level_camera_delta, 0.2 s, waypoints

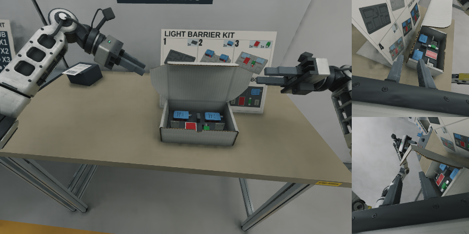R 250 194 386, -100 0 10, 5 84 54, 36. L -112 202 455, 82 57 9, 11 0 -99, 30. Base. Head 10 42. Camera 394, 0 67 74, 100 0 0

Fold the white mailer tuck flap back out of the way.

R514508502533500494500 L500500500
